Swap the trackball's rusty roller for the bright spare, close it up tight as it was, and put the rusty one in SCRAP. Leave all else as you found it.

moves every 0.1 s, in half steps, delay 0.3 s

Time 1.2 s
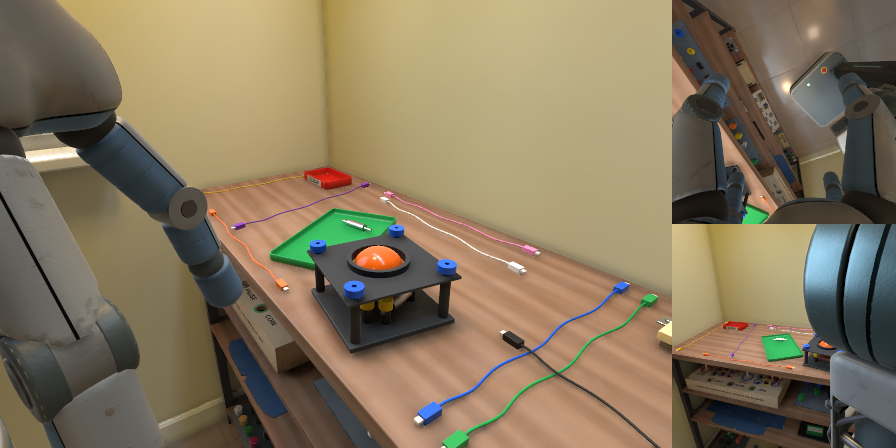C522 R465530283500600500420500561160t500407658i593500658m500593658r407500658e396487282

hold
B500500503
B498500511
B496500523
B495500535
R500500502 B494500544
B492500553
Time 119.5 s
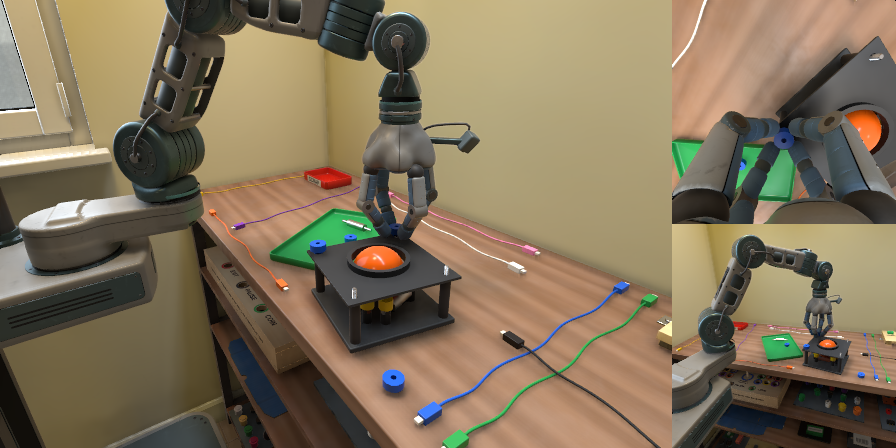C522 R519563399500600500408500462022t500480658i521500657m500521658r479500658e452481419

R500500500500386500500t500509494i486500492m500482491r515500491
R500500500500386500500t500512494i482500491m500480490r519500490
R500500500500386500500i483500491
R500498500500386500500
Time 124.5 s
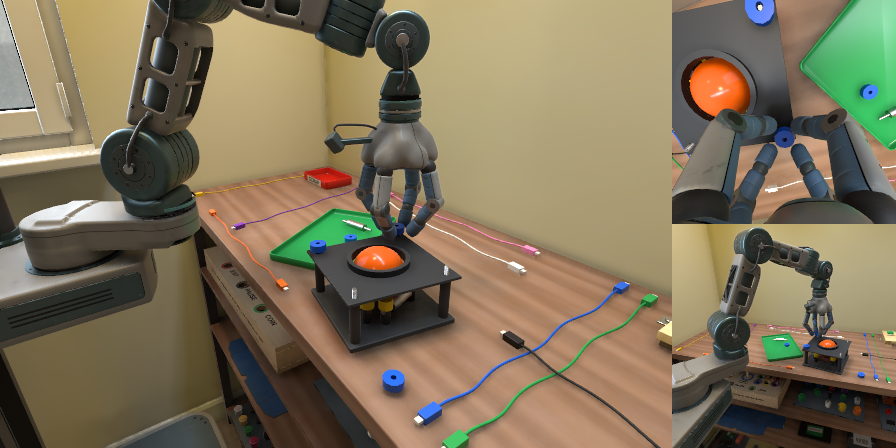C522 R519563399500600500563500578032t500475658i525500657m500525658r475500657e450477408

R500500500500614500500
R500500500500614500500
R500500500500614500500
R500500500500614500500
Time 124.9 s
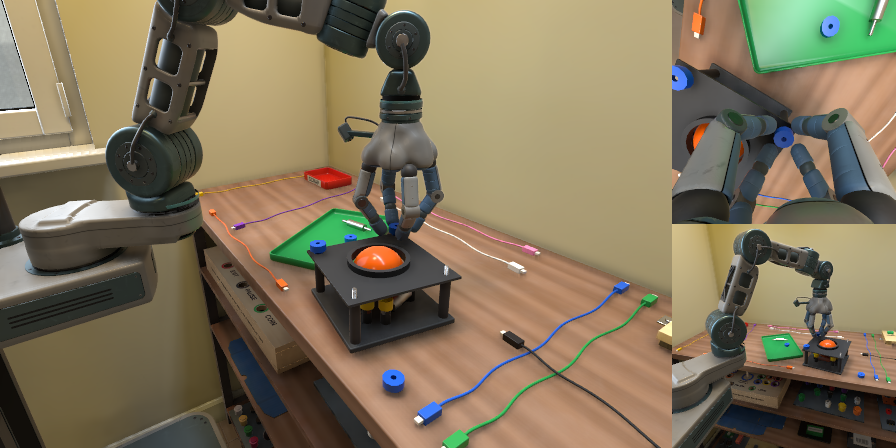C522 R519563399500600500600500505032t500475658i525500657m500526657r475500657e450478411

R498500500500614500500
R500500500500614500500
R500498500500614500500
R500500500500614500500
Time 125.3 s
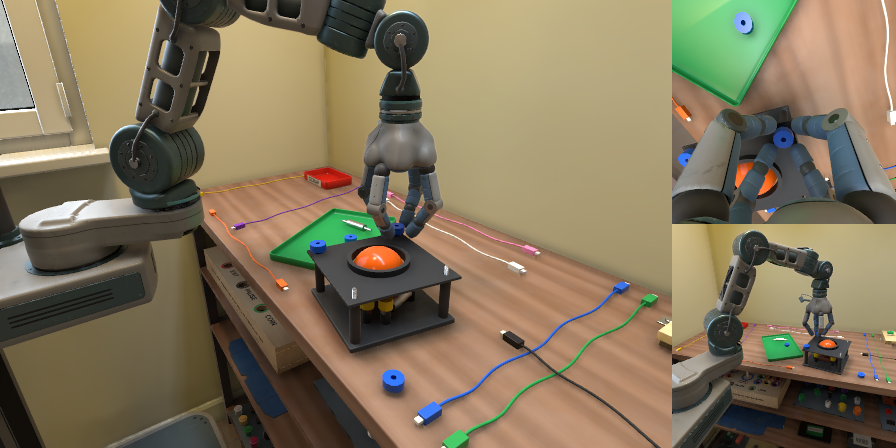C522 R519563399500600500571500429032t500475658i525500657m500526657r475500657e451478414

R500500500498614500500
R500500502498614500500
R500500500500614500500
R500500500500614500500
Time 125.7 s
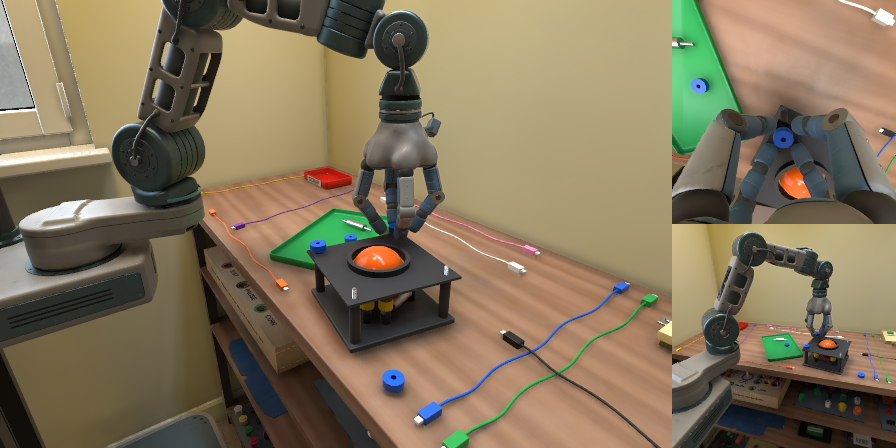C522 R519563399500600500495500400032t500475658i525500657m500526657r475500657e451479416

R500500500500606500500
R500500500500568500500
R500498500500526500500
hold
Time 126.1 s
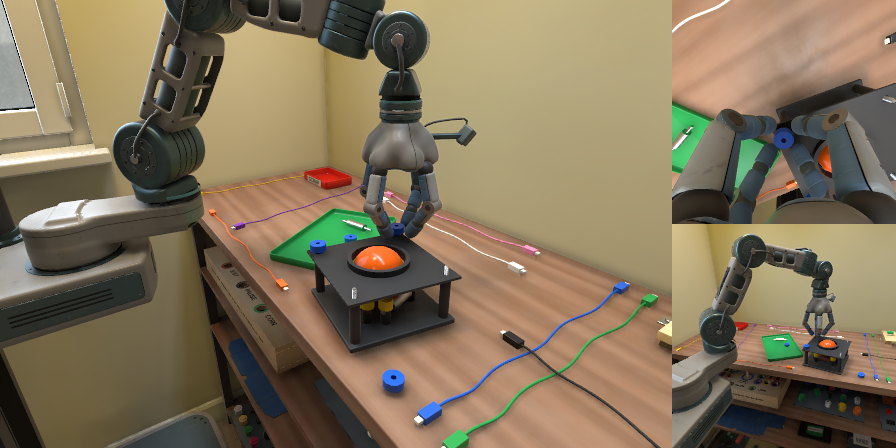C522 R519563399500600500423500437032t500475658i526500657m500526657r475500657e452480418

hold
hold
hold
R500502498
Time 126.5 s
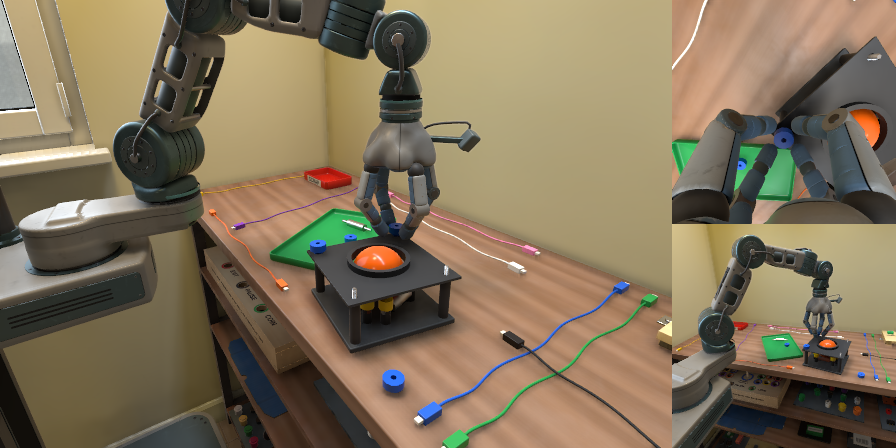C522 R519563399500600500407500463032t500475658i526500657m500526657r475500657e452481419

hold
hold
hold
Rt500506499i496500500m500495500r504500500
hold
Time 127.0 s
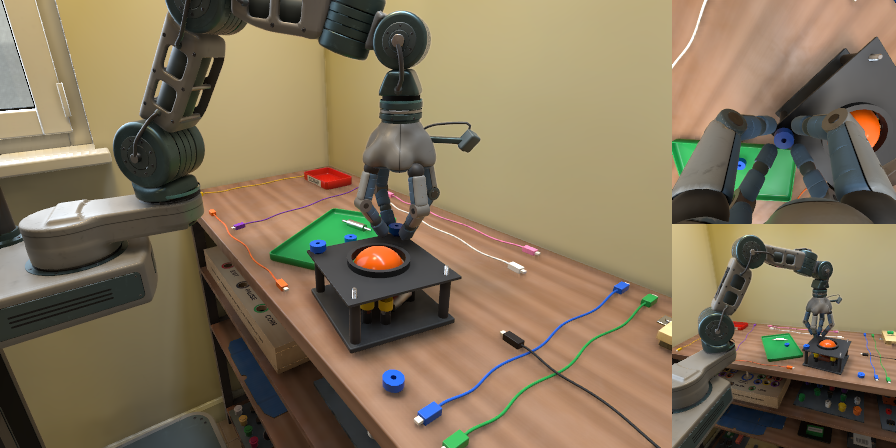C522 R519563399500600500407500462032t500475658i526500657m500526657r475500657e452481419

Rt500505500i496500500m500495500r505500500
R500500500500492500500t500504500i496500500m500495500r505500500
R500500500500452500500t500499500i496500500m500499500r500500501
R500500500500410500500i496500501r499500500
R500500500500390500500t500503499i498500499m500495498r505500498
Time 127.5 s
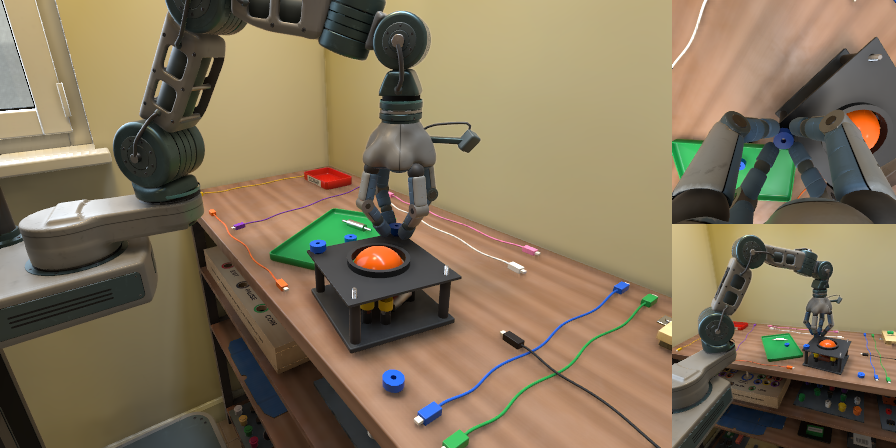C522 R519563399500600500407500462023t500480657i522500657m500521658r478500657e452481419

R498500500500386500500t500509497i492500496m500488495r513500494
R498500500500386500500t500513495i486500492m500482492r519500491
R500500500500386500500t500513494i484500491m500482491r519500491
R500500500502386500500r518500491
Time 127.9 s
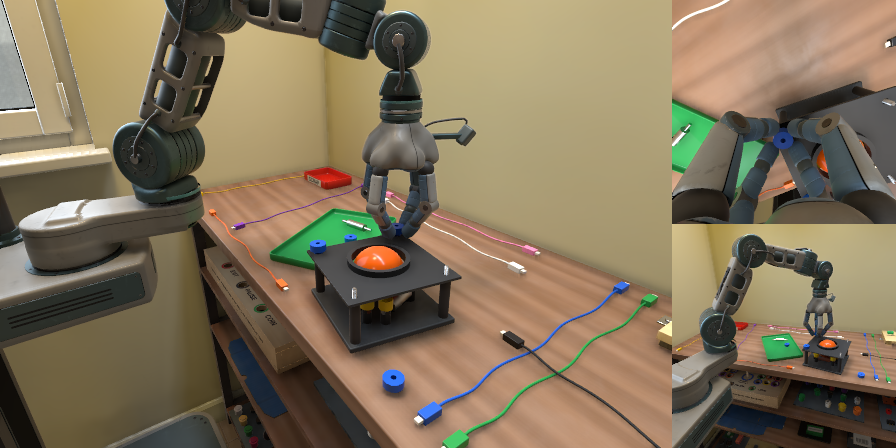C522 R519563399500600500440500420022t500479657i519500658m500521658r478500658e452480418

R500498500502386500500
R500498500500386500500
R500500500500384500500
R500500498500384500500
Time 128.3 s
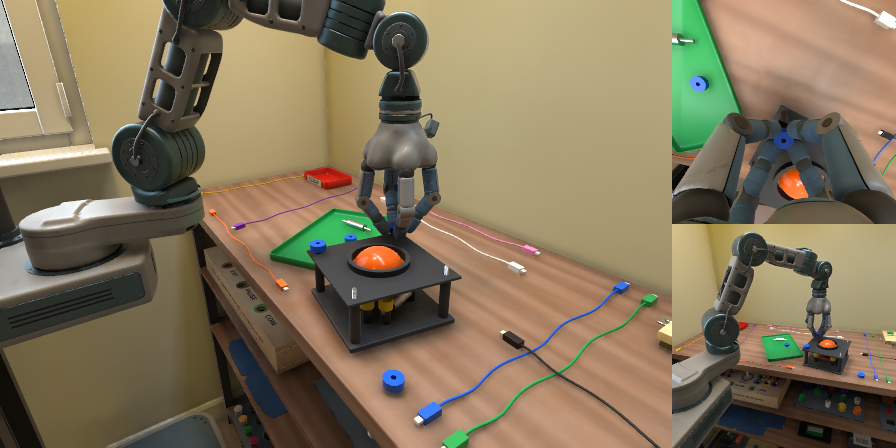C522 R519563399500600500518500402018t500482657i518500657m500518657r481500657e451479416

R500498498500386500500
R500498498500386500500
R500500500500386500500
R500500500500386500500
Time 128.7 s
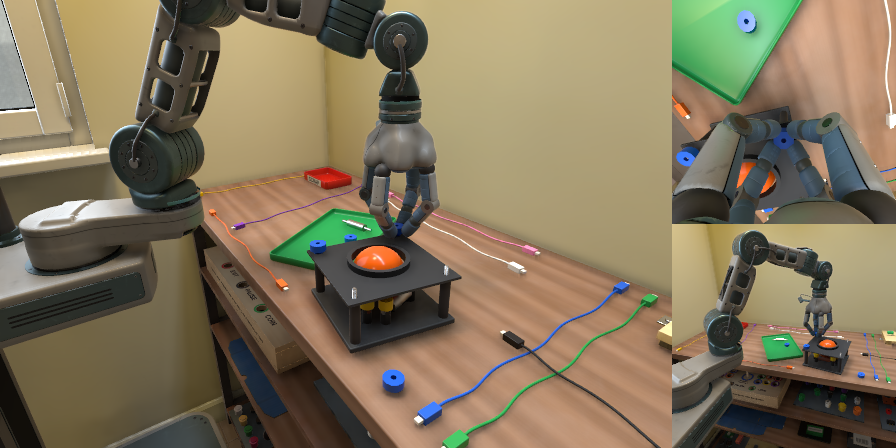C522 R519563399500600500586500448018t500482657i518500657m500518657r481500657e451478413

R500498498500386500500
R502498498500386500500
R502500498500386500500
R500498500500386500500
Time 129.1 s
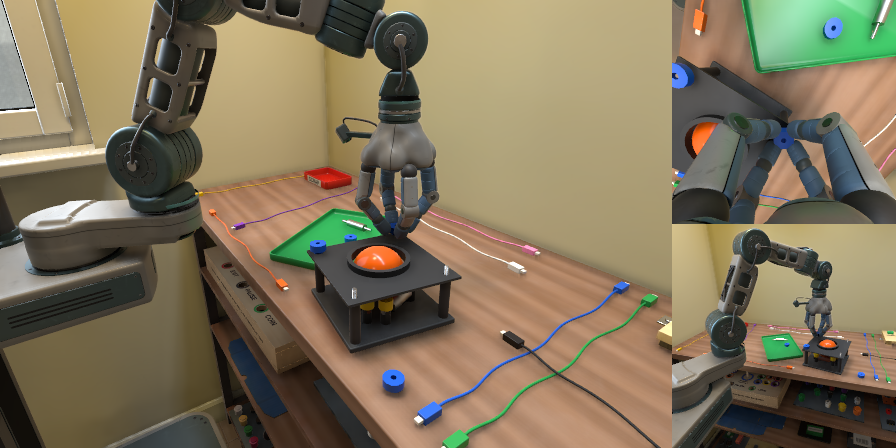C522 R518563399500600500596500529018t500482657i518500657m500518657r481500657e450477411

R502498500500386500500
R502500500500386500500
R500500500500386500500i484499491r517499491
R500500500500386500500
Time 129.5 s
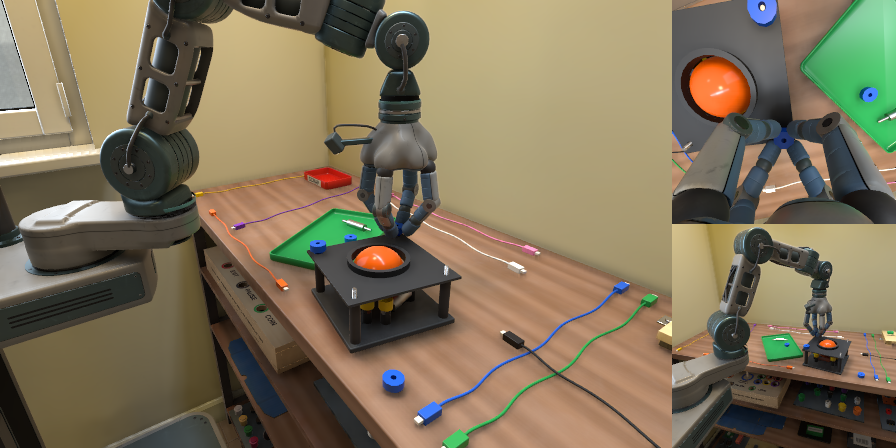C522 R518563399500600500543500590018t500482657i518500657m500518657r481500657e450477407

R500498500500386500500i484499492r517499491
R500498500500386500500i485499492r517499491
R500500500500392500500i485499492r517499491
R500498500500432500500i485499492r517499491
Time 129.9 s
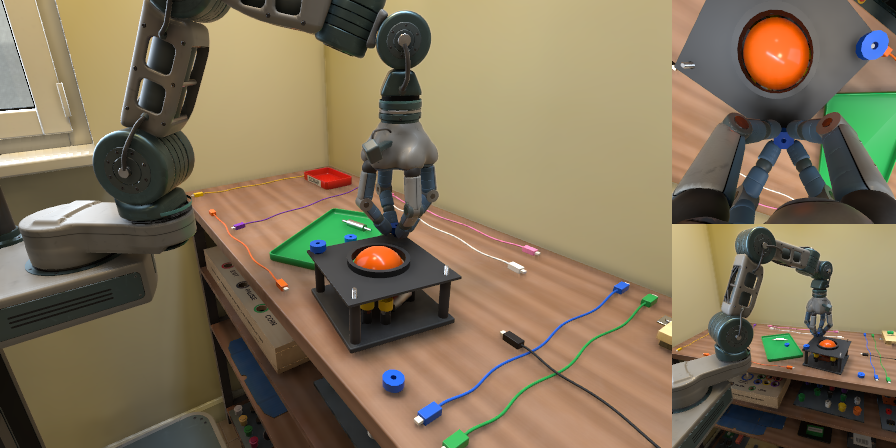C522 R518563399500600500472500596018t500482657i518500656m500518657r481500657e450477404

R500494500500474500500i485498492r517498491
R500494500i485498492r517498491
Ri485498492r517498491
Ri485498492r517498491
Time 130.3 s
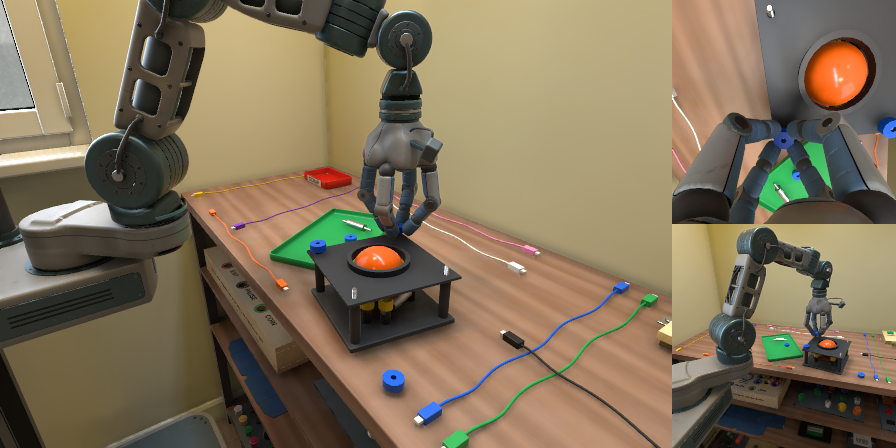C522 R519563399500600500411500546018t500482657i518500656m500518657r481500657e449477402

Ri485498492r517498491
R500498500i485498492r517498491
R500488500i485498492r517498491
R498480502500506500500i485498492r517498491
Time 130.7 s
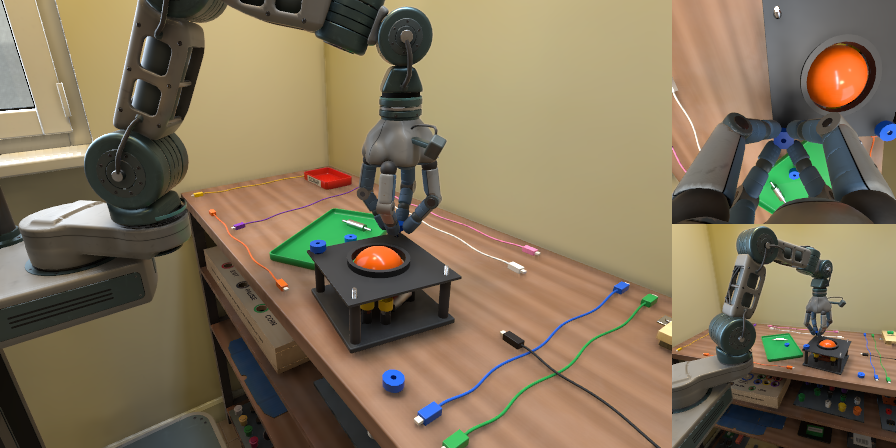C522 R519562399500600500410500544018t500482657i518500656m500518657r481500657e449477401

R488484514500528500500i484498492r517498491
R479494528500554500500i484498492r517498491
R474502535500568500500i485498492r517498491
R472508536500572500500i484498491r517498491
